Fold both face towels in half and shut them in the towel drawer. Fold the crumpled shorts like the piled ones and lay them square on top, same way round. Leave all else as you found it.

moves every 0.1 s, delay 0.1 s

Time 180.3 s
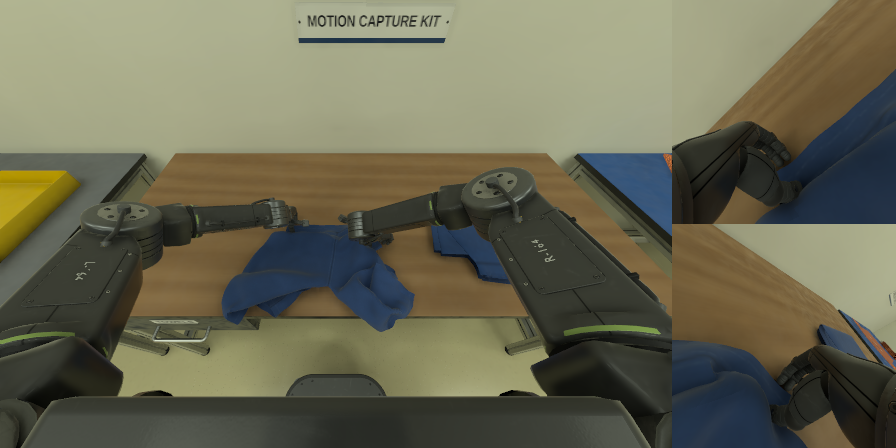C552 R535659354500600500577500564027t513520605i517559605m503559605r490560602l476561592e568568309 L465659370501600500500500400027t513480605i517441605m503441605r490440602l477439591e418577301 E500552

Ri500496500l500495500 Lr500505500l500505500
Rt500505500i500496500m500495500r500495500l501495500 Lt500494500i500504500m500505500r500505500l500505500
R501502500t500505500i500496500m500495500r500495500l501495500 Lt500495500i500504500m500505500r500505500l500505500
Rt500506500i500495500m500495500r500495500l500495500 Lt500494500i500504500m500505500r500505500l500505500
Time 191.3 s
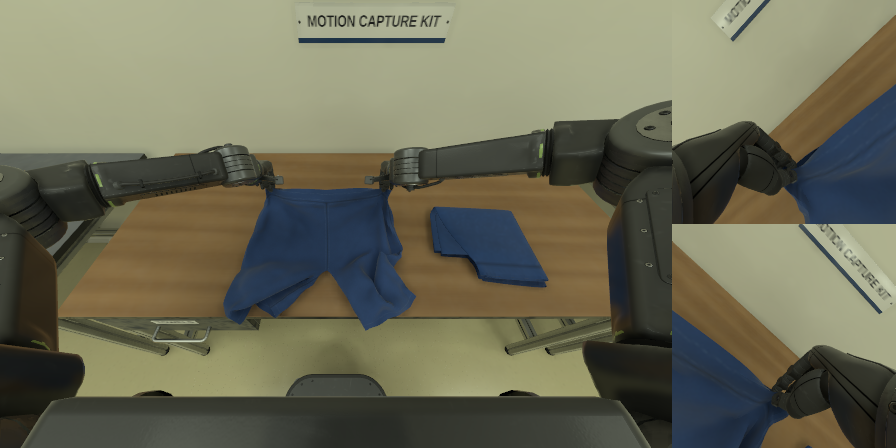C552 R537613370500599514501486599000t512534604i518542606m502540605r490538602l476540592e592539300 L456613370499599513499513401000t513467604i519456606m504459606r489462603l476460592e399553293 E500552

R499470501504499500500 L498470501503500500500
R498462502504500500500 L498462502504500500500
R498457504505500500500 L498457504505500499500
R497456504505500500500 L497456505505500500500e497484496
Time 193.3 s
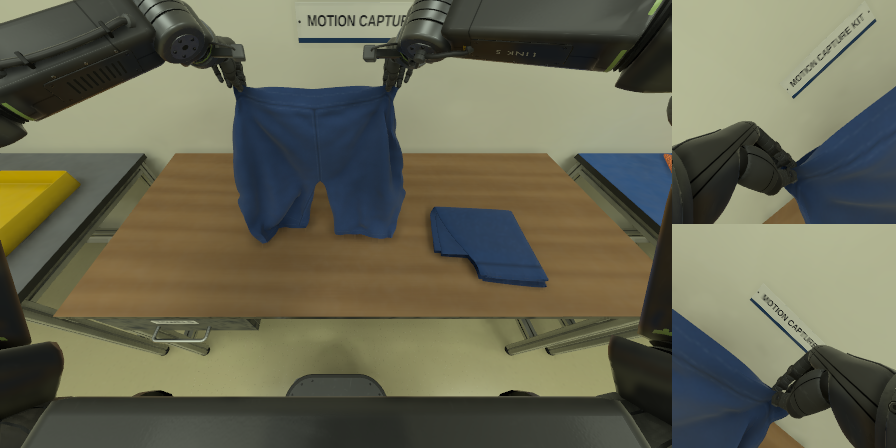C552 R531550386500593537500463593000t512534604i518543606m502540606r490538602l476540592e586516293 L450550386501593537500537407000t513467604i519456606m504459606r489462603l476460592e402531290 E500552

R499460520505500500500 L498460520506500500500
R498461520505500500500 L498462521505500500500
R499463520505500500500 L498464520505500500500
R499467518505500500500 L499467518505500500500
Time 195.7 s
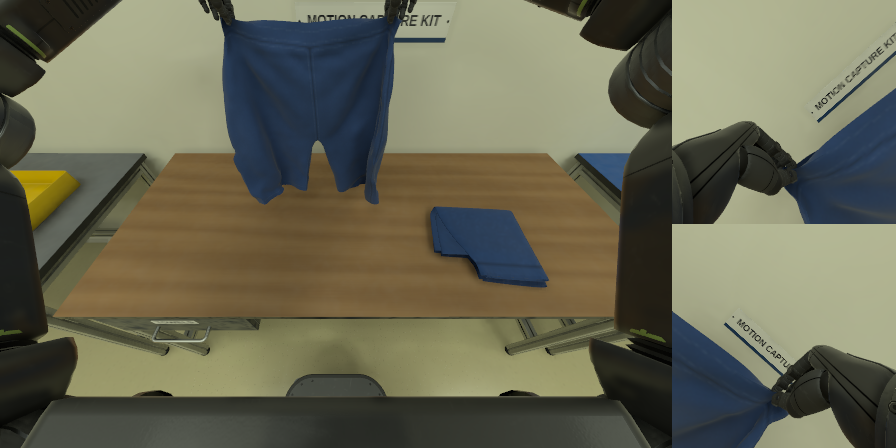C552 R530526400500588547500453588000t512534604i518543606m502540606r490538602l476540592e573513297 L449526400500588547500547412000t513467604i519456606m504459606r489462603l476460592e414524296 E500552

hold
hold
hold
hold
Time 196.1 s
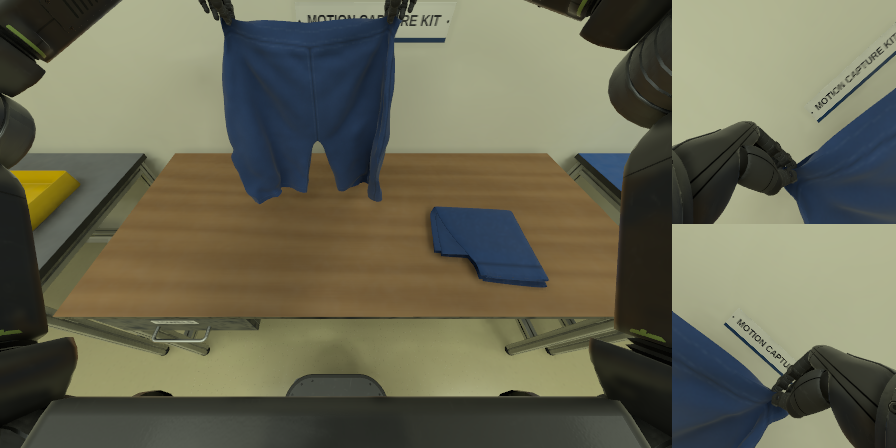C552 R530526400500588547500453588000t512534604i518543606m502540606r490538602l476540592e573513297 L449526400500588547500547412000t513467604i519456606m504459606r489462603l476460592e414524296 E500552

hold
hold
hold
hold
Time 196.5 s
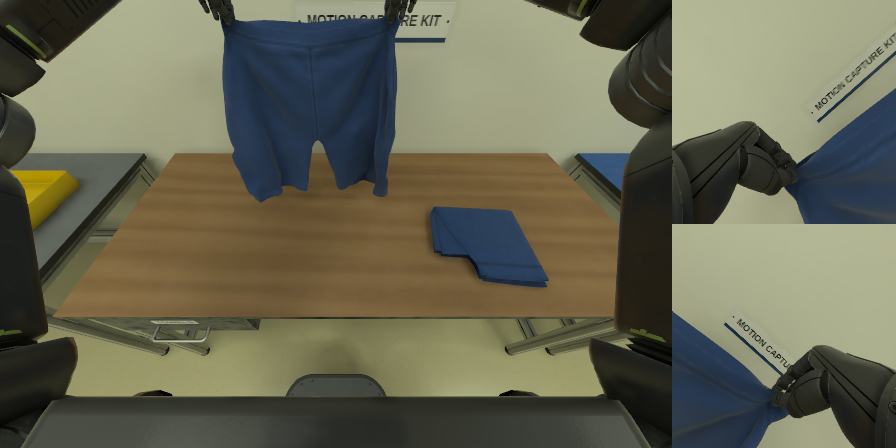C552 R530526400500588547500453588000t512534604i518543606m502540606r490538602l476540592e573513297 L449526400500588547500547412000t513467604i519456606m504459606r489462603l476460592e414524296 E500552

hold
hold
hold
hold
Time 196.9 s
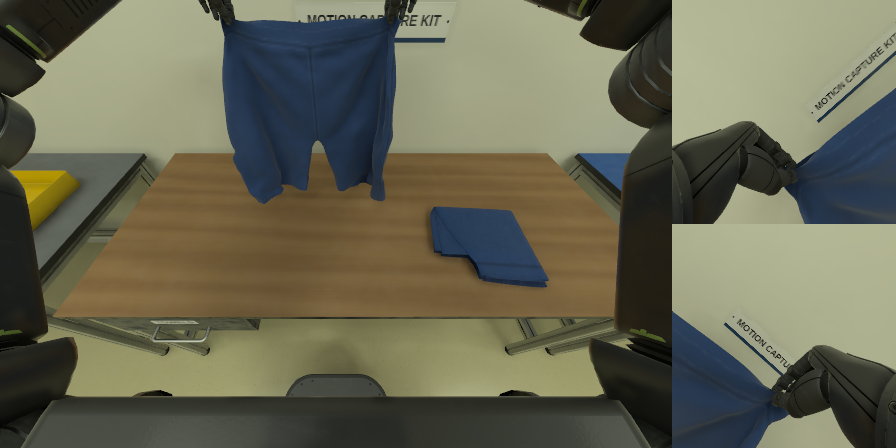C552 R530526400500588547500453588000t512534604i518543606m502540606r490538602l476540592e573513297 L449526400500588547500547412000t513467604i519456606m504459606r489462603l476460592e414524296 E500552

hold
hold
hold
hold
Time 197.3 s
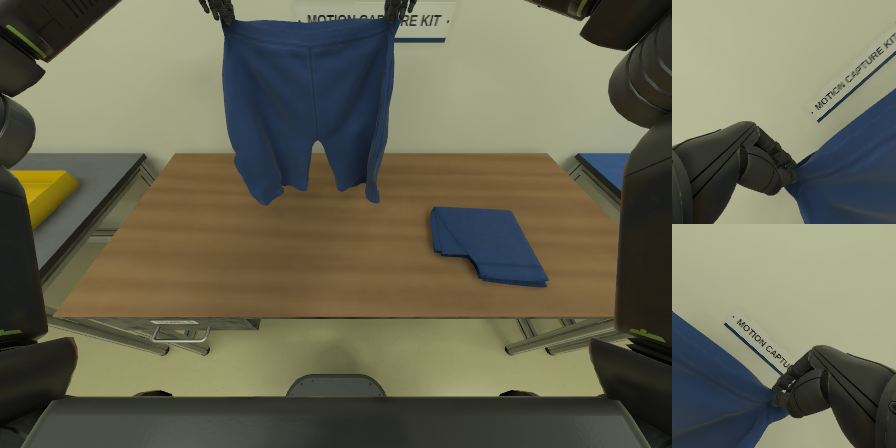C552 R530526400500588547500453588000t512534604i518543606m502540606r490538602l476540592e573513297 L449526400500588547500547412000t513467604i519456606m504459606r489462603l476460592e414524296 E500552

hold
hold
hold
hold
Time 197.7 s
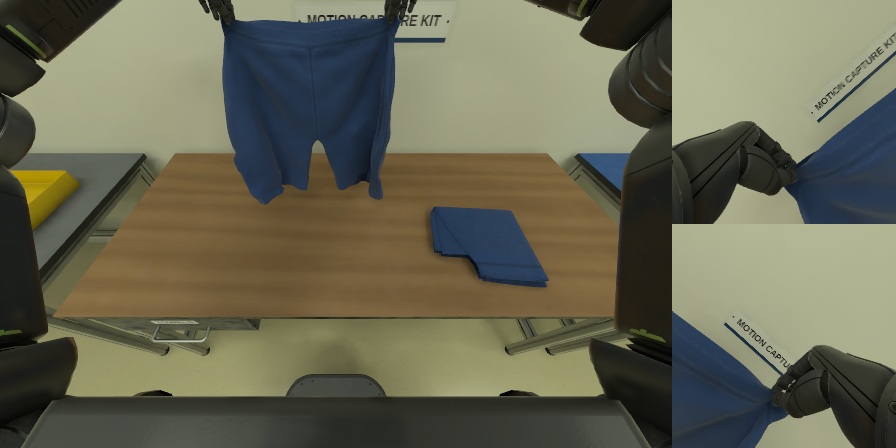C552 R530526400500588547500453588000t512534604i518543606m502540606r490538602l476540592e573513297 L449526400500588547500547412000t513467604i519456606m504459607r489462603l476460592e414524296 E500552

hold
hold
hold
hold
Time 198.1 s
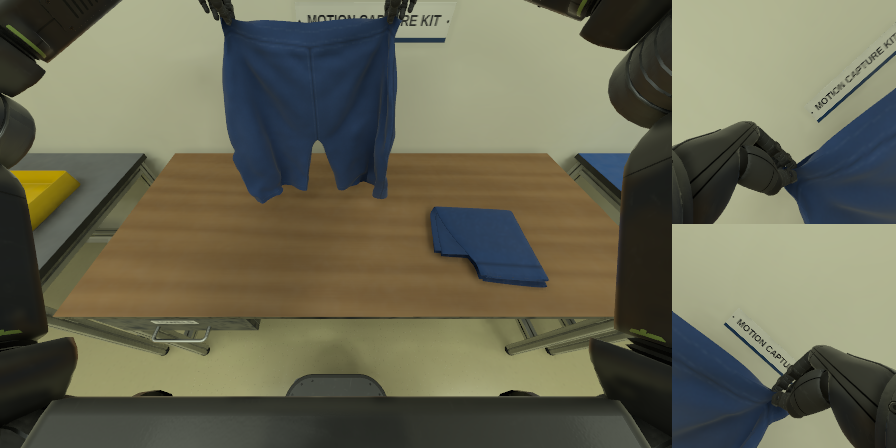C552 R530526400500588547500453588000t512534604i518543606m502540606r490538602l476540592e573513297 L449526400500588547500547412000t513467604i519456606m504459606r489462603l476460592e414524296 E500552

hold
hold
hold
hold
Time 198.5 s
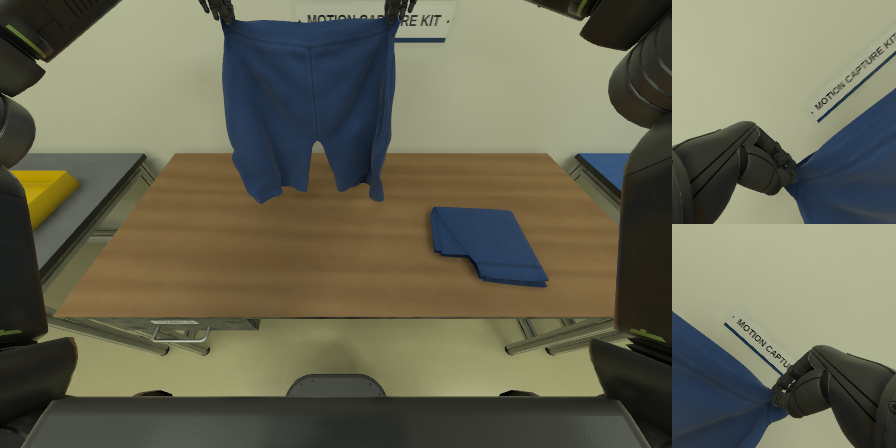C552 R530526400500588547500453588000t512534604i518543606m502540606r490538602l476540592e573513297 L449526400500588547500547412000t513467604i519456606m504459606r489462603l476460592e414524296 E500552

hold
hold
hold
hold
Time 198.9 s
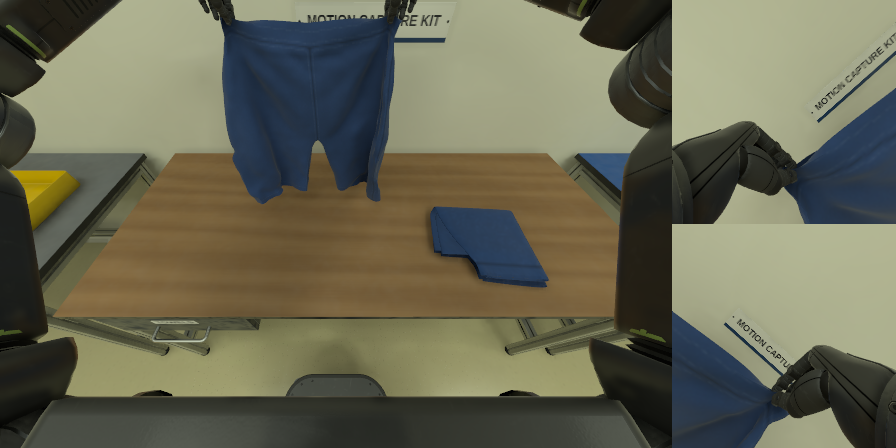C552 R530526400500588547500453588000t512534604i518543606m502540606r490538602l476540592e573513297 L449526400500588547500547412000t513467604i519456606m504459606r489462603l476460592e414524296 E500552

hold
hold
hold
hold
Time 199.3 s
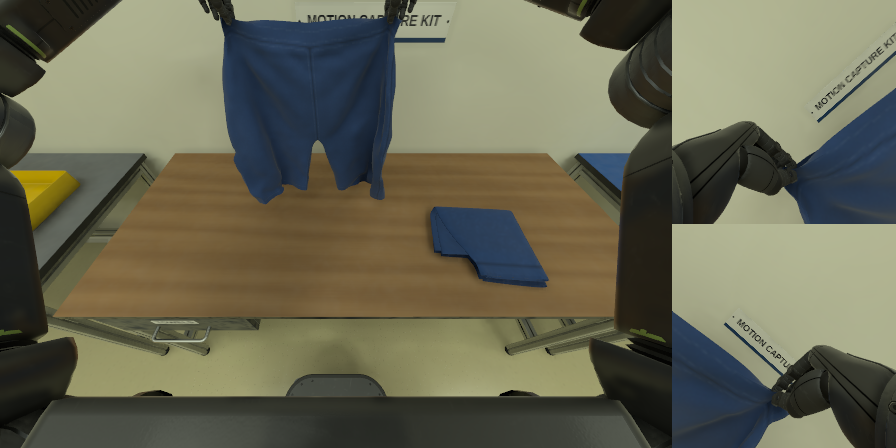C552 R530526400500588547500453588000t512534604i518543606m502540606r490538602l476540592e573513297 L449526400500588547500547412000t513467604i519456606m504459606r489462603l476460592e414524296 E500552

hold
hold
hold
hold
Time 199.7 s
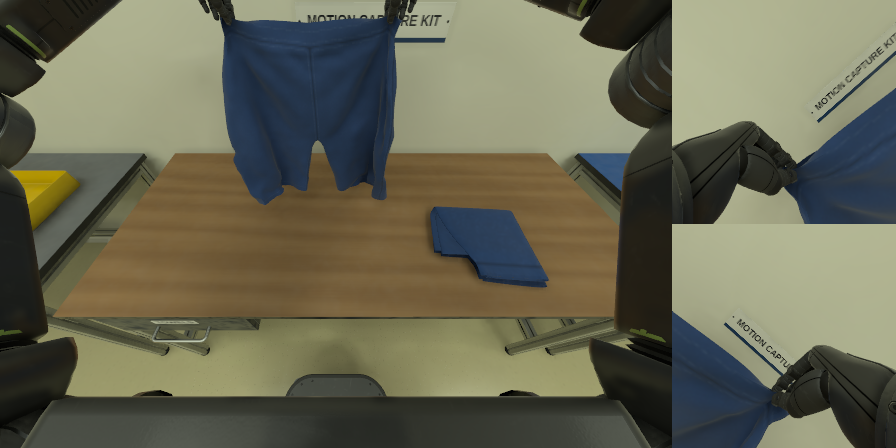C552 R530526400500588547500453588000t512534604i518543606m502540606r490538602l476540592e573513297 L449526400500588547500547412000t513467604i519456606m504459607r489462603l476460592e414524296 E500552

hold
hold
hold
hold
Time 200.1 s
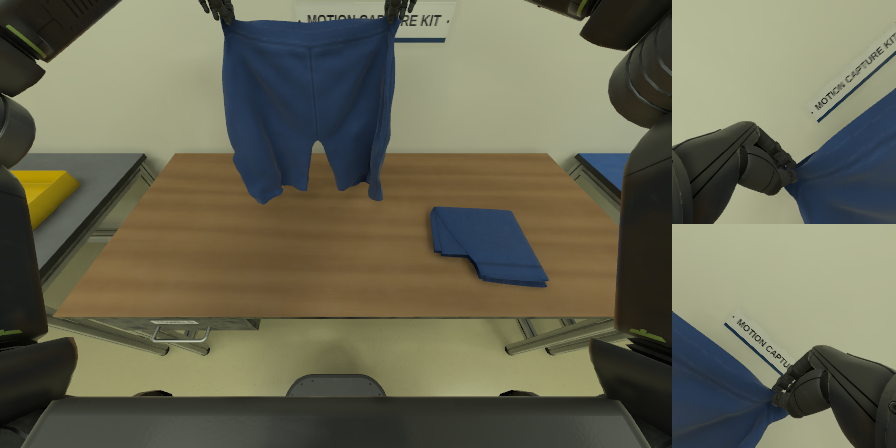C552 R530526400500588547500453588000t512534604i518543606m502540606r490538602l476540592e573513297 L449526400500588547500547412000t513467604i519456606m504459607r489462603l476460592e414524296 E500552

hold
hold
hold
hold
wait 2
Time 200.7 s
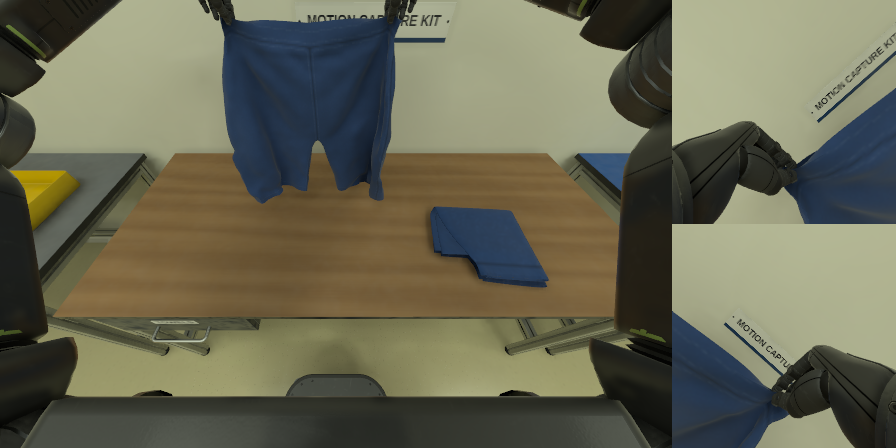C552 R530526400500588547500453588000t512534604i518543606m502540606r490538602l476540592e573513297 L449526400500588547500547412000t513467604i519456606m504459606r489462603l476460592e414524296 E500552

hold
hold
hold
hold
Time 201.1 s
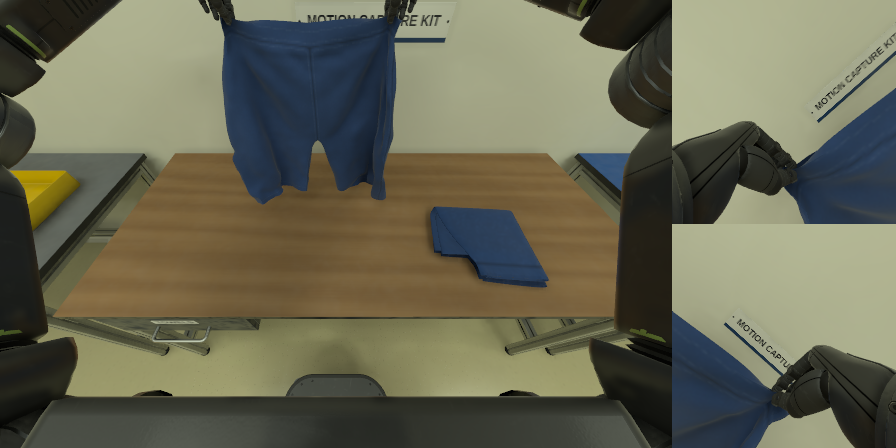C552 R530526400500588547500453588000t512534604i518543606m502540606r490538602l476540592e573513297 L449526400500588547500547412000t513467604i519456606m504459606r489462603l476460592e414524296 E500552

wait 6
B501500500
B508502500
B519505500
B530508499
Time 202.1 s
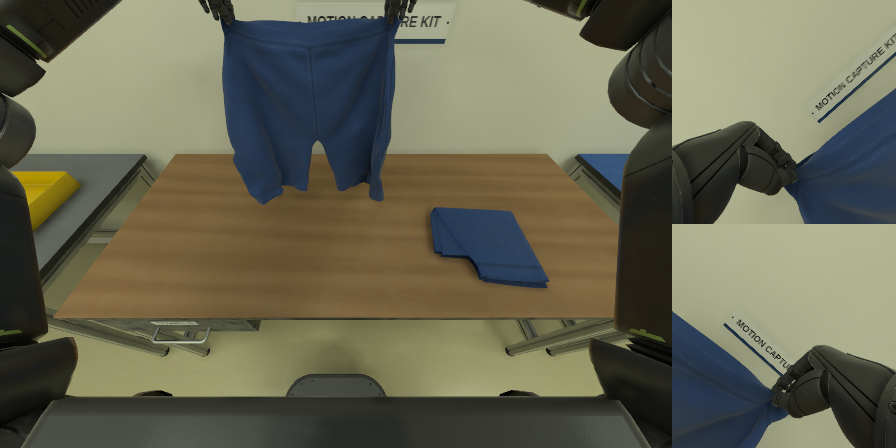C551 R530525400500588547500453588000t512534604i518543606m502540606r490538602l476540592e573513297 L449525400500588547500547412000t513467604i519456606m504459607r489462603l476460592e414525297 E500552

B538510499
B543512499
B545512500
B542511500
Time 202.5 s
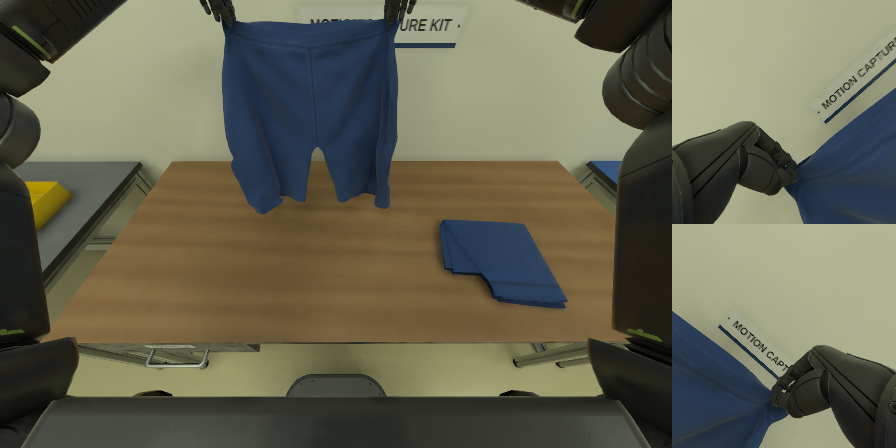C552 R530526400500588547500453588000t512534604i518543606m502540606r490538602l476540592e573514294 L449527401500589546500546411000t513467604i519456606m504459606r489462603l476460592e416525294 E500552

B536509500
B527507499
R503497494 B516504499
hold
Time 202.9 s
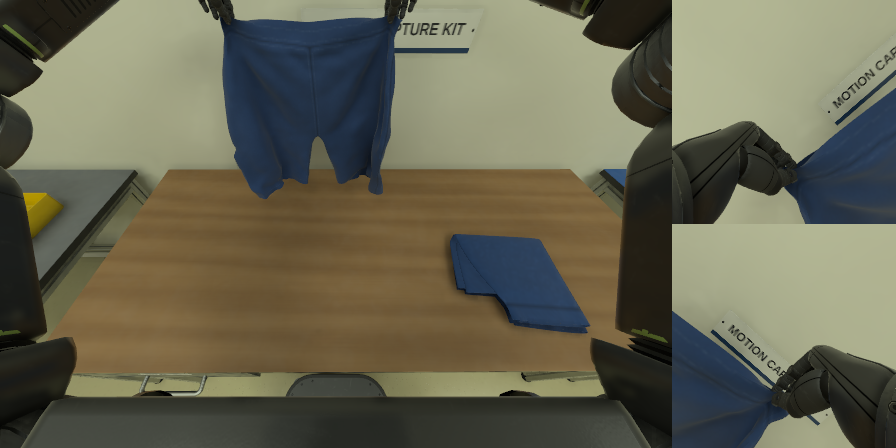C552 R530526399500588547500453588000t512534604i518543606m502540606r490538602l476540592e574513294 L449526399500589547500547411000t513467604i519456606m504459607r489462603l476460592e415524293 E500552

hold
hold
hold
hold
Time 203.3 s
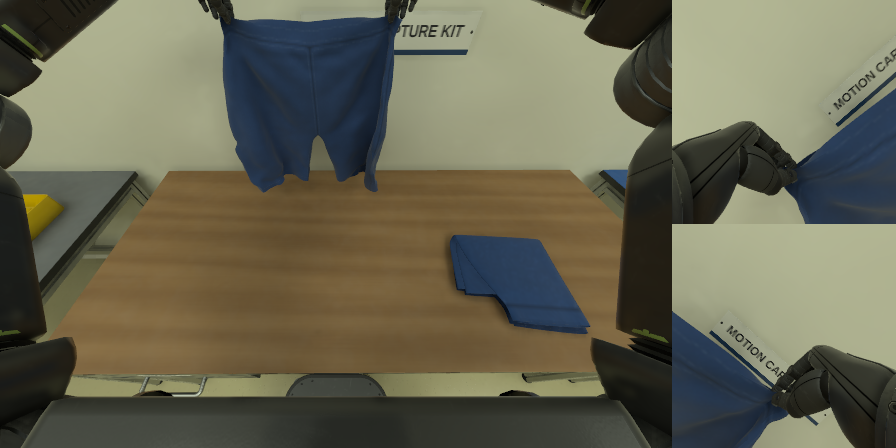C551 R530525399500588547500453588000t512534604i518543606m502540606r490538602l476540592e573513297 L449525400500588547500547412000t513467604i519456606m504459607r489462603l476460592e414524296 E500552

hold
hold
hold
hold
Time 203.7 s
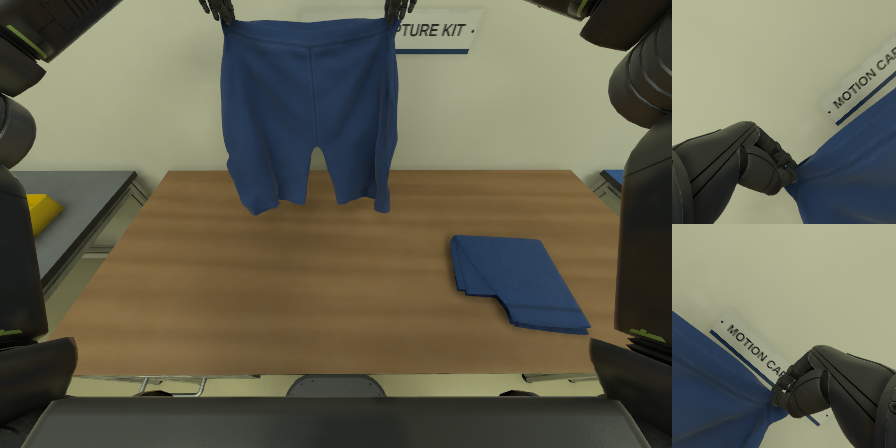C552 R530526399500588547500453588000t512534604i518543606m502540606r490538602l476540592e573513296 L449526400500589547500547411000t513467604i519456606m504459607r489462603l476460592e415524296 E500552

hold
hold
hold
hold
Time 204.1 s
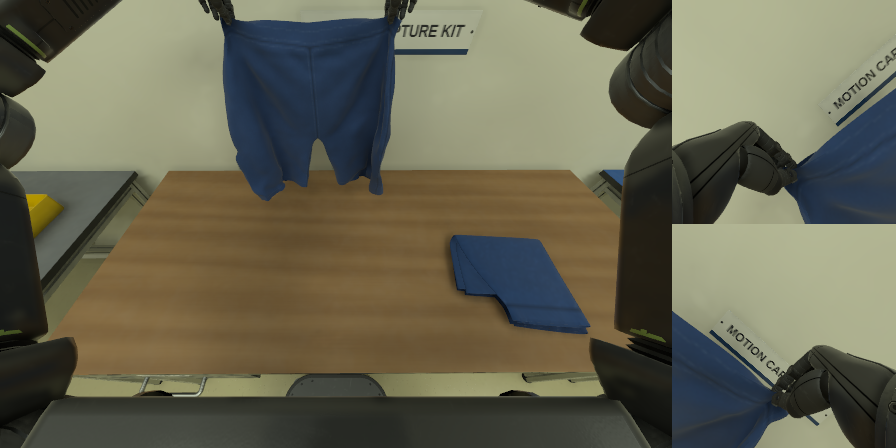C552 R530526400500588547500453588000t512534604i518543606m502540606r490538602l476540592e573513297 L449526400500588547500547412000t513467604i519456606m504459607r489462603l476460592e414524296 E500552

hold
hold
hold
hold
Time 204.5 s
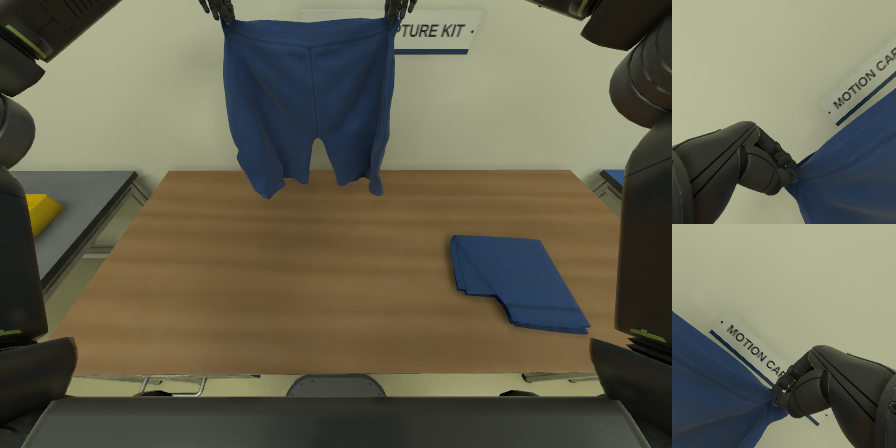C552 R530526399500588547500453588000t512534604i518543606m502540606r490538602l476540592e573513297 L449526400500588547500547412000t513467604i519456606m504459606r489462603l476460592e414524296 E500552

hold
hold
hold
hold
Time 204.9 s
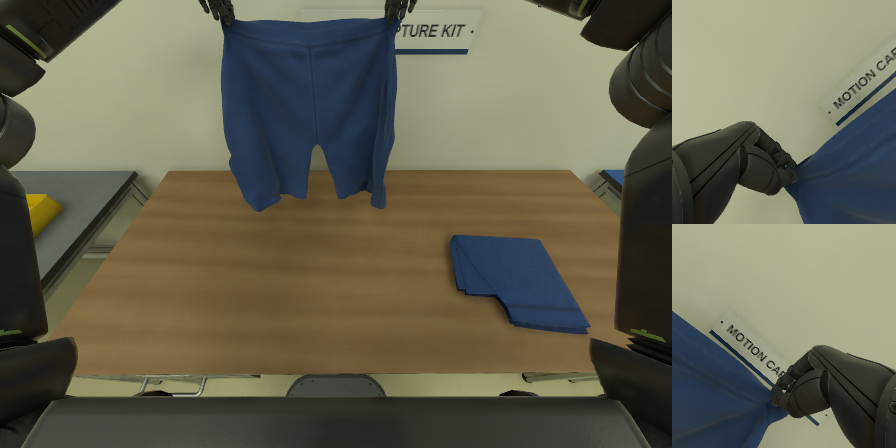C552 R530526399500588547500453588000t512534604i518543606m502540606r490538602l476540592e573513297 L449526400500588547500547412000t513467604i519456606m504459606r489462603l476460592e414524296 E500552

hold
hold
hold
hold
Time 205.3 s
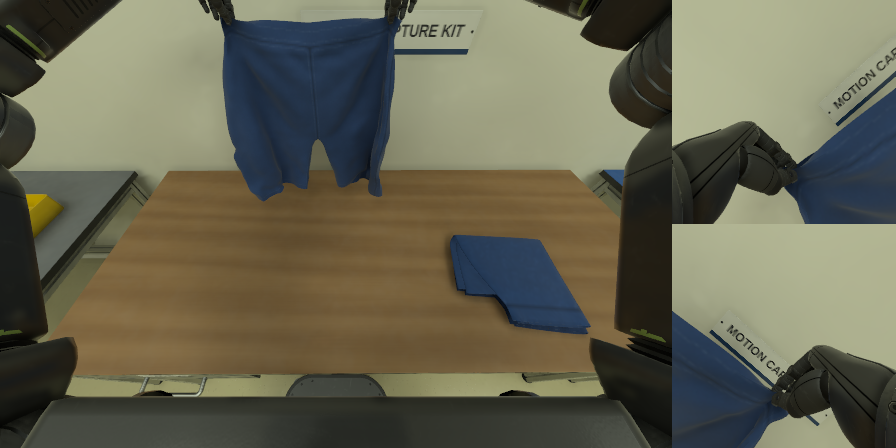C552 R530526399500588547500453588000t512534604i518543606m502540606r490538602l476540592e573513297 L449526400500588547500547412000t513467604i519456606m504459606r489462603l476460592e414524296 E500552

hold
hold
hold
hold
